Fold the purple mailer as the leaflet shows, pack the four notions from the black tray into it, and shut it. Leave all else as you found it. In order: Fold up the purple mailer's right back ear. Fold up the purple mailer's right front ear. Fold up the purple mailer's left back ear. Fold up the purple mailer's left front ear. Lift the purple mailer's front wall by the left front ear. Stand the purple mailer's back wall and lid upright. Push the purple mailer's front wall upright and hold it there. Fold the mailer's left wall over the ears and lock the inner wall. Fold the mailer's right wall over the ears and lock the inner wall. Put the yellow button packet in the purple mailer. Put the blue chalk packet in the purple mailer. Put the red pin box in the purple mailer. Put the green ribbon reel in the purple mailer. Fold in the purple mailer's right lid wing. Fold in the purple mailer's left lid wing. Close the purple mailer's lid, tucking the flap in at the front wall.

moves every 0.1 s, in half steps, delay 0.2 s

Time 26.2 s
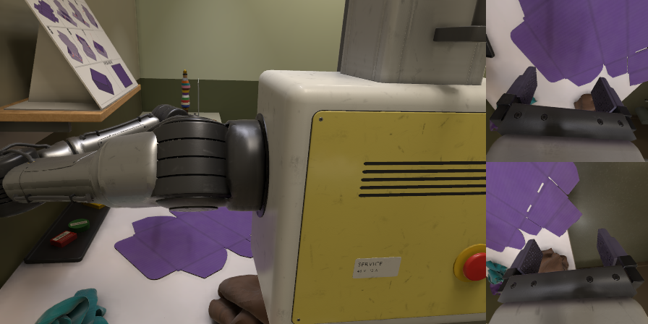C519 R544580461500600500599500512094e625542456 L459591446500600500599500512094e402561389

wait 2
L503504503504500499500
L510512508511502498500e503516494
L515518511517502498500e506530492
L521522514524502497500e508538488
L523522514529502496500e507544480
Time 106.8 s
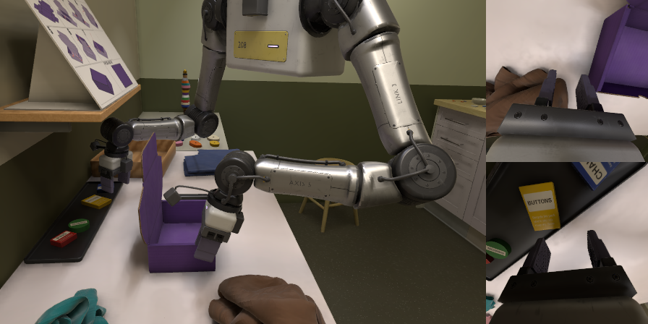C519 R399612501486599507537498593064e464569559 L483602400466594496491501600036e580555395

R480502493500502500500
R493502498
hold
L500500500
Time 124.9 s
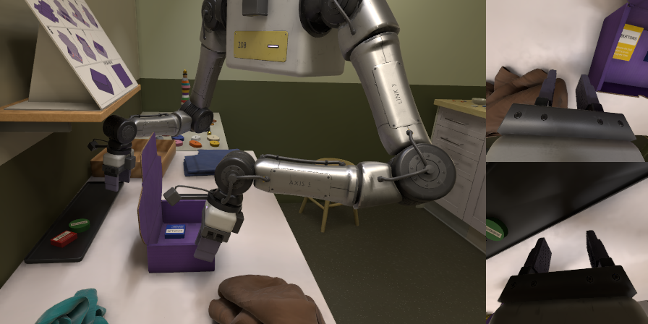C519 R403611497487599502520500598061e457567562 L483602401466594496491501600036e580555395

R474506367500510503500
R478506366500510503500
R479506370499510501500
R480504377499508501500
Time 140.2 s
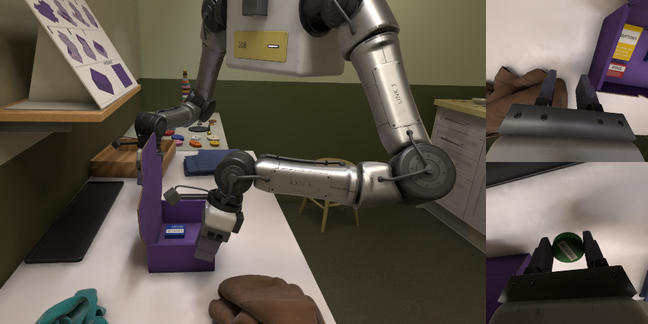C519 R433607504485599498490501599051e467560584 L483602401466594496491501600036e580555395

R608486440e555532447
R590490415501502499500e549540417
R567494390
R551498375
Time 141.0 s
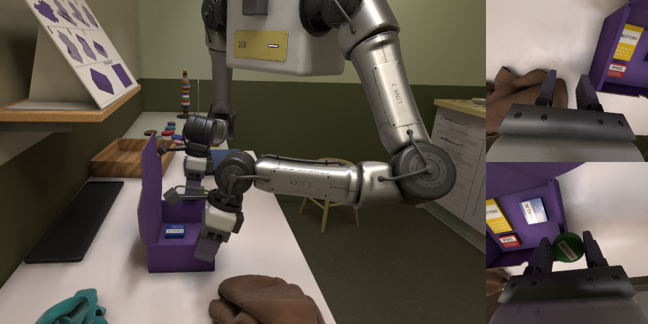C519 R468603473486599499491500600051e484572553 L483602400466594496491501600036e580555395

R505550473
R503578492
R501584501
R500574503
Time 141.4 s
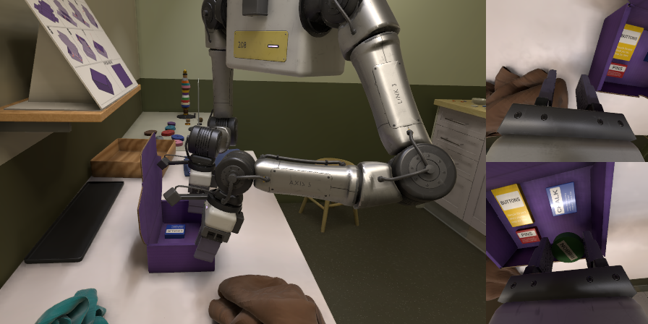C519 R472610458486599499491500600051e486574540 L483602400466594496491501600036e580555395

R499552501
R500530500499500501507e493500501
R500512500
hold
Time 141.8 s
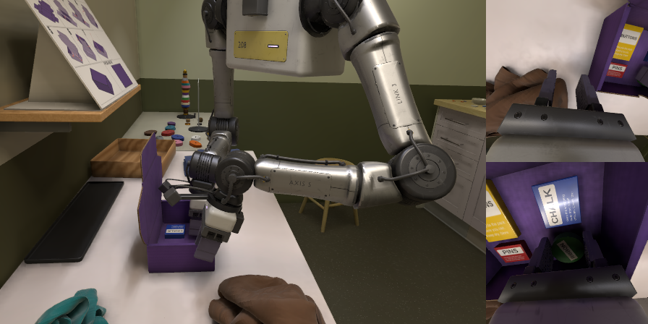C519 R472624458486599499491500600051e486574540 L483602400466594496491501600036e580555395

hold
hold
R500500500
R500500500
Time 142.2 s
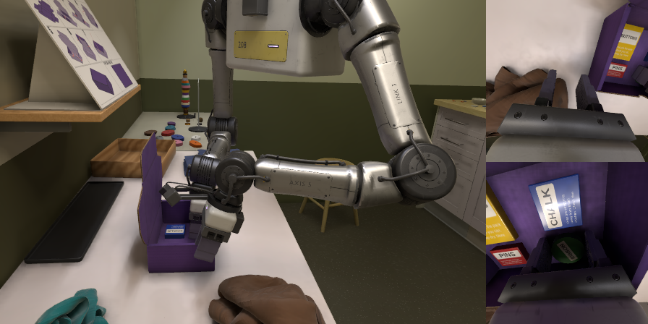C519 R472625458485599499491500600058e485574540 L483602400466594496491501600036e580555395

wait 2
R500478500
R500454500 L500500503
R500426500 L499502520
R500408500500500500460 L495504542
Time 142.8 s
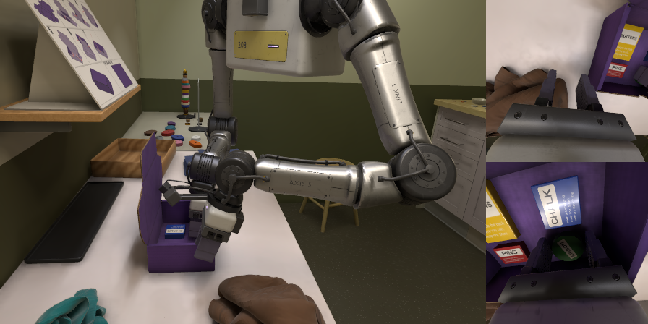C519 R472622458485599498491500600058e485574541 L483602400466594496491501600036e580555395

R498414507499496499460 L493506569
R493436520496488498460e481500518 L489508583
R484458545492474500500e461496558 L488516567
R473474568486460499460 L485530540
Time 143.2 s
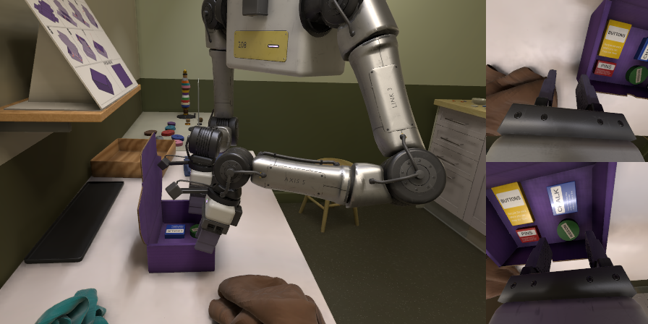C519 R471603460486599496487502599054e485574542 L482603413466594496491501600036e578560402

R468480583482448498460 L479552516
R467480592480442496464 L474568504
R467480595480440496500 L476564497
R466480593479442498500e406420637 L480550496500500500473
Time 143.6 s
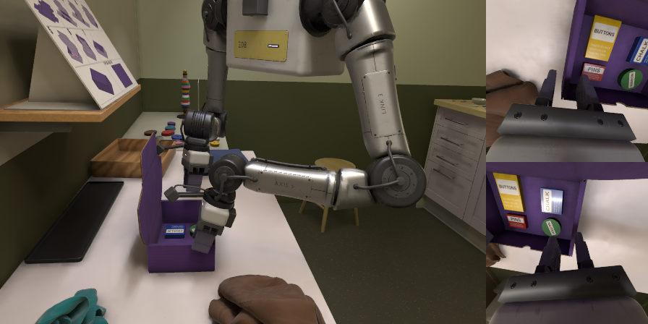C519 R465598477492598479453514587018e471568567 L477613419466594496491501600036e573563408

R459480580482448498500e403408619 L489530497
R450480564485456498500e408406589 L493516498
R433482534489470499500 L499506499
R422486506493482498500
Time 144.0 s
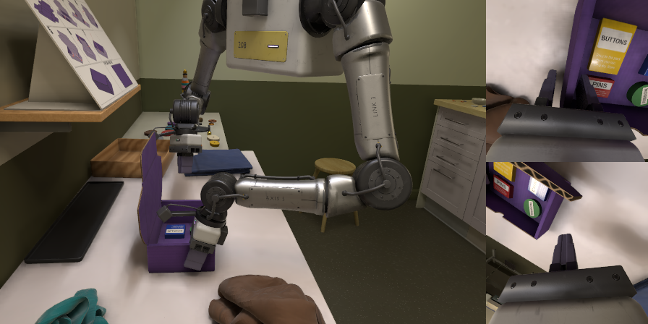C519 R457594494504594465424526560000e451550592 L474621418466594496491501600027e570565409

R428490490 L501502499
R445492488500498500500
R473496492 L501502499500500500497
R490500498
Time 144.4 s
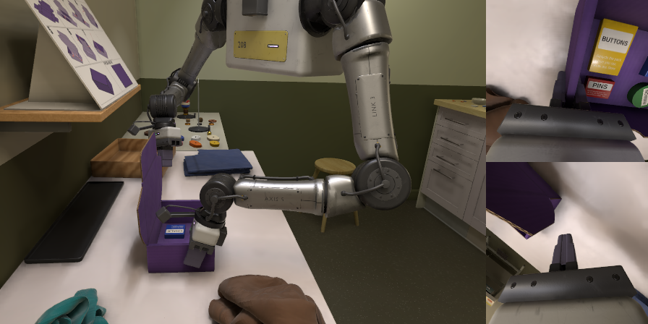C519 R442591494508593463420528553000e440543593 L474621418467594496491501600009e570565409

hold
hold
R502500490
R504502478
R503502470
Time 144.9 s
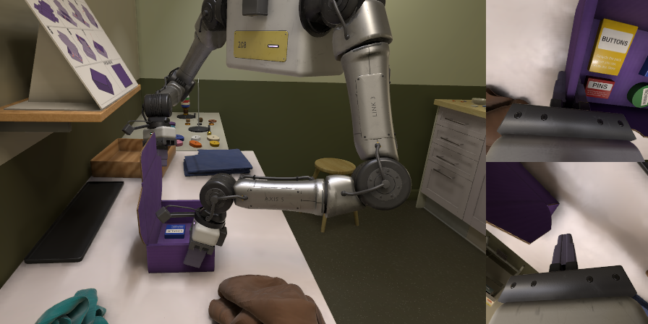C519 R441591494508593463420528553000e439543592 L474621418467594497491500600009e570565409

R506500471
R522500480498500504500
R539502489495500507500
R553504490494500508500
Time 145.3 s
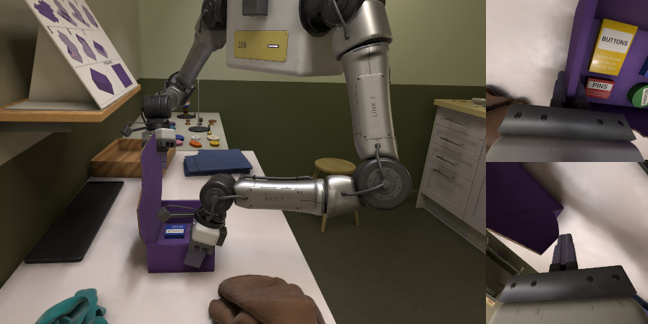C519 R442591489508593463420528553000e440547587 L474621418467594497491500600009e570565409

R556504484494502511500
R552504471497512514500
R543502461498524515500
R532498452496534517500
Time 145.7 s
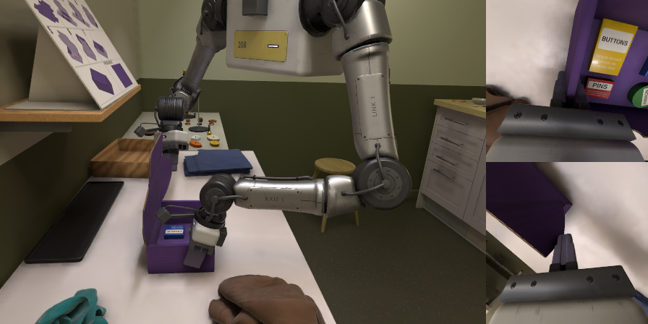C519 R452592486500592460418523553000e450555585 L474621418467594496491501600009e570565409

R519496447495540518500
R504498442498546521500
R493498442499552525500
R479498444499556525500
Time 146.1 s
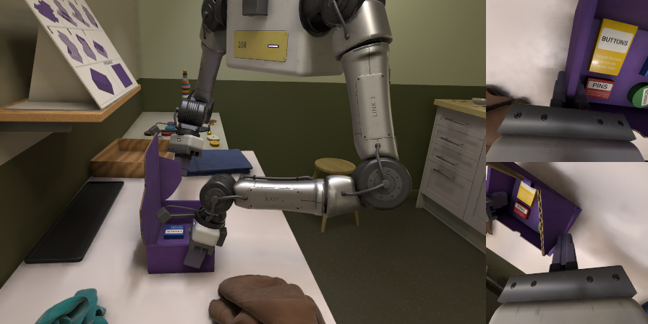C519 R458592475478589461432515572000e467566572 L474621418467594496491501600009e570565409

R467500449499556523500e552528412
R458502457496550517500
R458504468497540511500
R464506481498528507500
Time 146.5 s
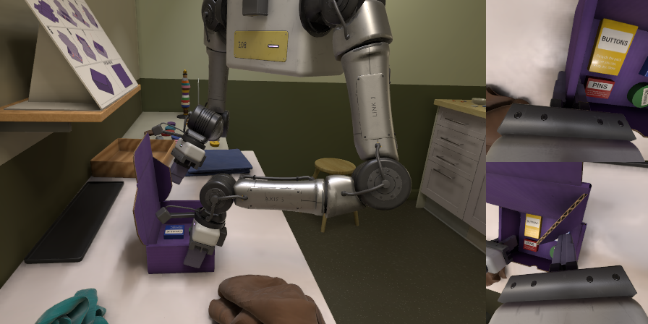C519 R453592464450583475464506593000e479572553 L474621418467594496490501600009e570565409

R473504492498516504500
R501502507499494499500
R530498521502472493500
R553496538503452486500e475488571
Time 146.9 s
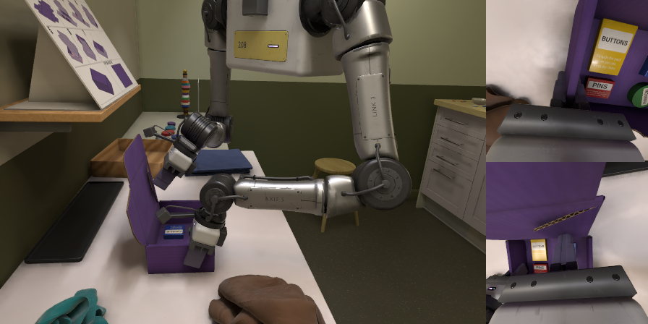C519 R446592460443580483481507598000e481573549 L474621418467594496490501600009e570565410

R566496548504442480536e465480589 L503502503500502500515
R560500557502448479500e463474590
R554506556504462478500
R548520538508498482500
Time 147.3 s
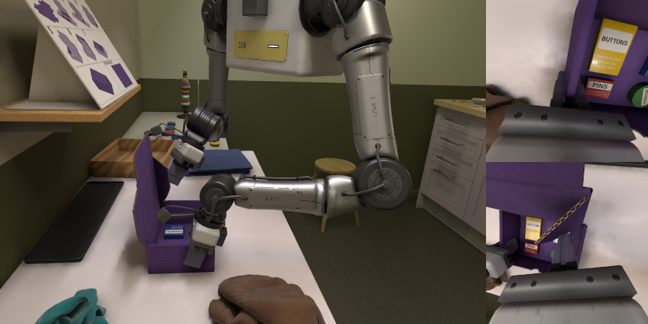C519 R458592469461586468449509586000e475569565 L474621418467594496490501600009e570565409

R546532515510532488500 L501498499
R548540499515554492500 L509480498
R544542498517562498500 L516458499
R533544497516554499500e576506447 L521434502
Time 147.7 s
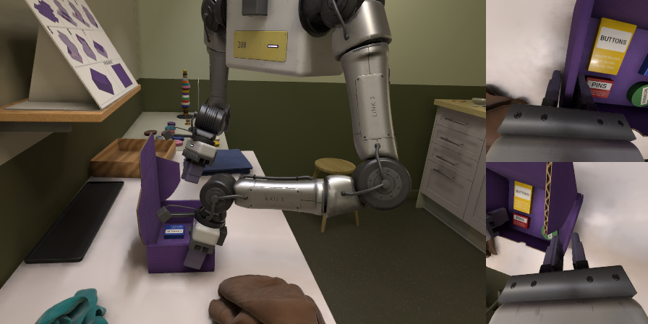C519 R468597475470592475455510589026e486569566 L475620418467594496491501600024e571565409

R519548497511540498500e546502461 L523422498500502500476
R496562498506524500500e515502478 L506434486504514499500
R479574498e490504492 L490456468509530495500
R473566497500500500500 L474466448513548491500
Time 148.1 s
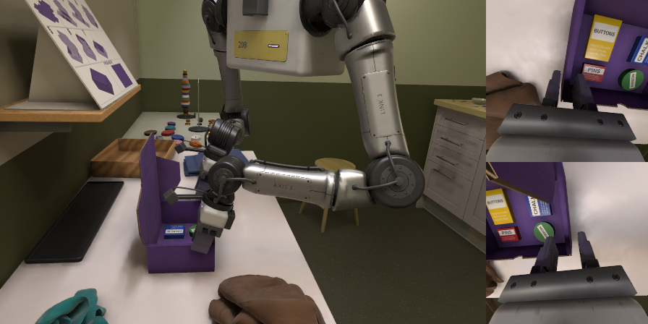C519 R474607474466594496490500599036e497570557 L479606418467594497493500600024e575561403

R478550496499498499472 L464468430516560488500
R489530497 L461466422519566485500
R494516500500500500500 L461464425519568485500
L459466432518564487500
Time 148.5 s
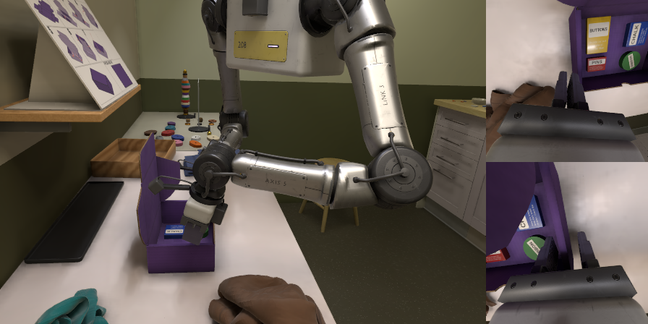C519 R469620474465594497491500600036e494571556 L474599406477596518529490595000e563552387

R499504501 L453470443516556488500
L438478467512540492500
L427488494507524496500
L430496510
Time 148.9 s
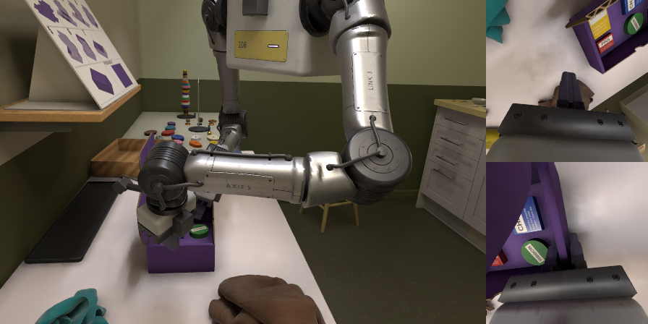C519 R469621474466594497491500600010e494571556 L464592392498594535565474572000e544544379

L444500513
L470502509
L490500504
L500500500
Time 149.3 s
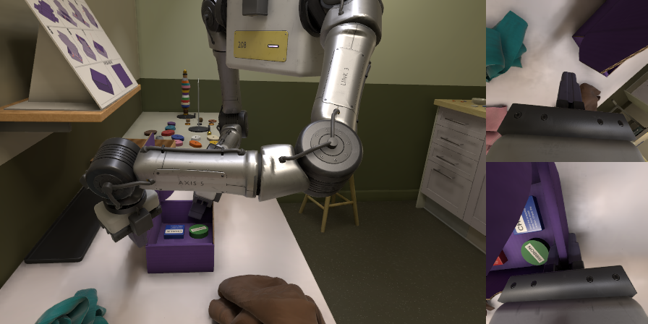C519 R469621474466594497491500600009e494571556 L451591394502593538569472566000e531544382

hold
hold
hold
R510502502 L511500501
R521502502 L524500503
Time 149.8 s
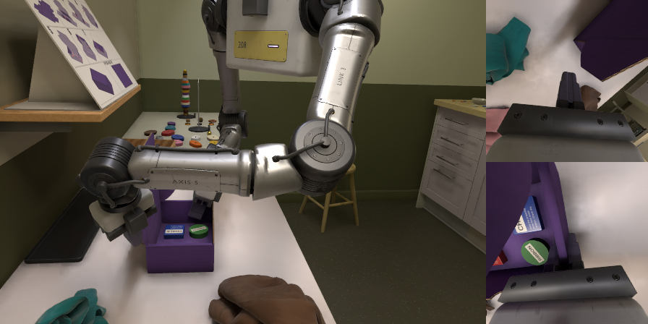C519 R469621474466594497491500600009e494571556 L450591394501593537569472567000e531544382

R535502503 L535500503
R541502503 L538502503
R537500502 L532502503
R528500501 L524500503
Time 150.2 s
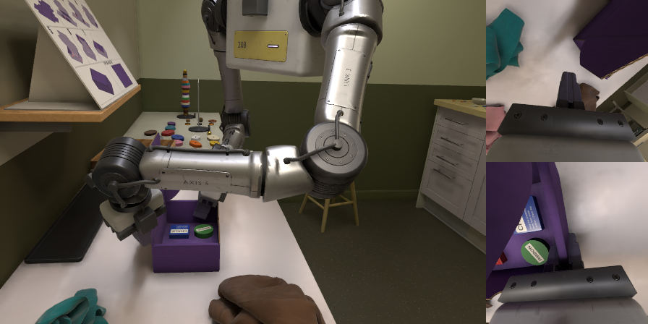C519 R474621474466594497492500600009e498570557 L457591394501593537569472567000e538544381

R517500501499500501500 L515500502
L508500500
R503500500
hold
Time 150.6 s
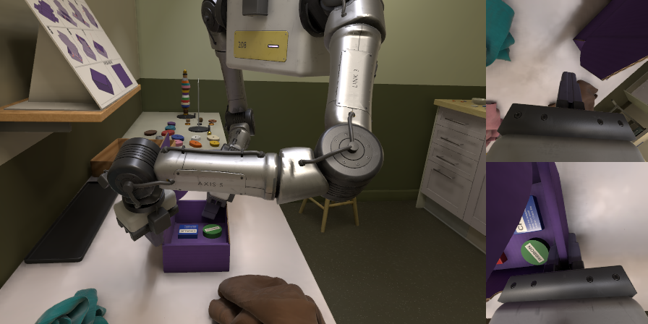C519 R479621474465594497492501600009e501570557 L460591395501593537569472567000e541545380

hold
hold
L492498500500502500500
L484498501500504500500
L485498508
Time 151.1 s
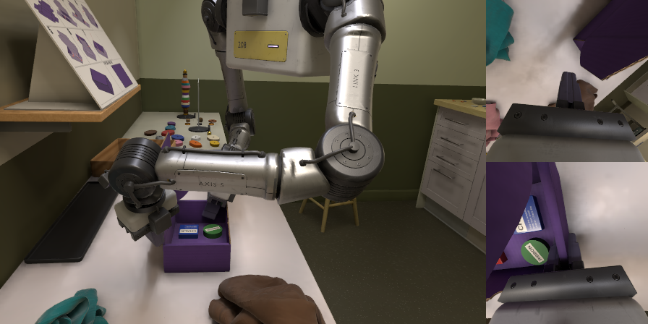C519 R479621474466594497492501600009e501570557 L460591395502593537570472566000e541545380

L494500517
L499502525
L503502530
L517500525501500504500
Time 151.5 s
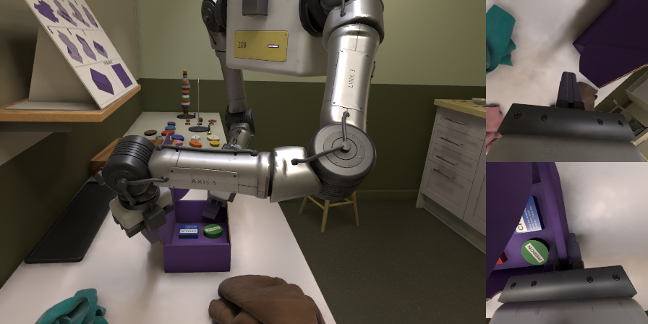C519 R479621474466594497492501600009e501570557 L458591398502593537570472565000e539545381

L536500519501500507500
L552502518504500510500
L551504526505498512500
L545506537502488514500
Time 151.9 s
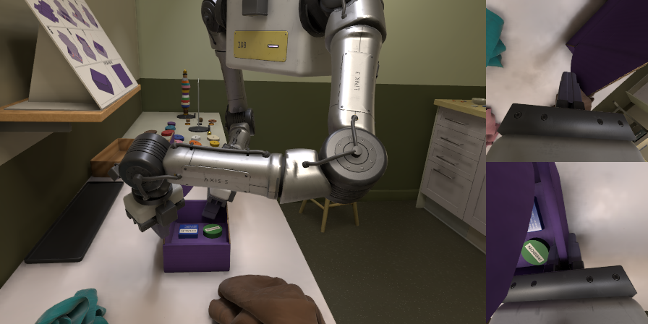C519 R479621475466594497492500600009e501570557 L464591402497592538572475565000e547547381

L535504547501476516500
L522502553501468516500
L509498557501462518500
L494498559499454523500
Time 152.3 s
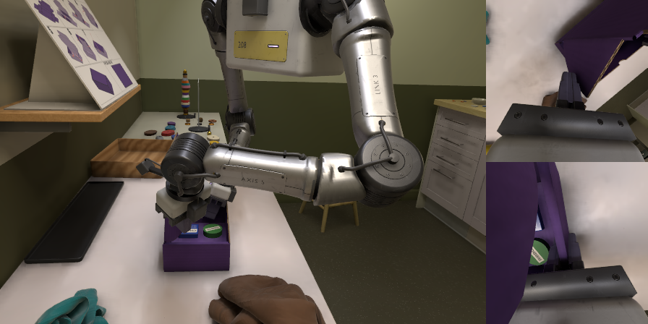C519 R479621475466594497493501600009e501570557 L472592411482591537563482576000e561550384

L483500559496448525500e539544567
L468500554496446525500e524552583
L457502548499446523500
L450504535501452518500
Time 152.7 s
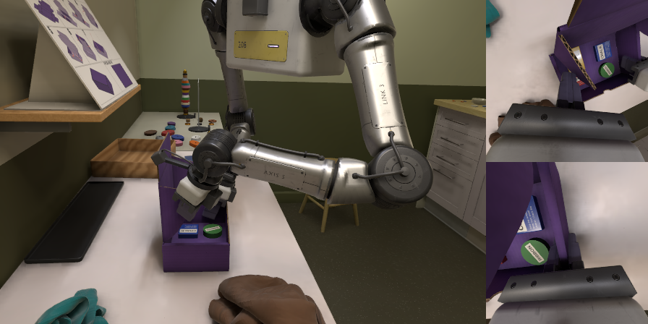C519 R479621475466594497493501600009e501570557 L469591423455586523534493594000e570558397

L451506523501460513500
L458506514501470507500
L471506504500482503500
L500502494499504499500
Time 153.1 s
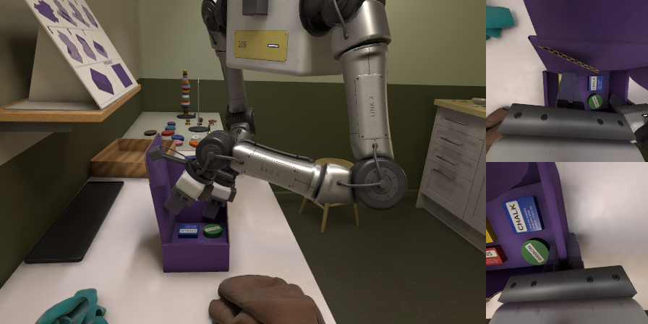C519 R479621475466594497493501600009e501570557 L459592428442581508505494600000e566566412

L530498486499526493500
L558494472499544487500
R500500497500498503540 L571492462502556482540
R499500499501498501540 L566492456502558479540
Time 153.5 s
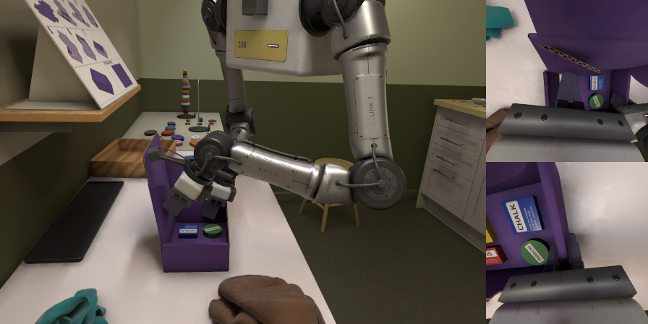C519 R479621475466594497492501600009e501570557 L465592426448584516520494598000e569562404

R500500500500498500540 L553486457501550477540
R499500501499500501540 L537472475495532480540
R500498503499500501540 L526454498489514483540
R506484503500500500540 L522428524478500485540
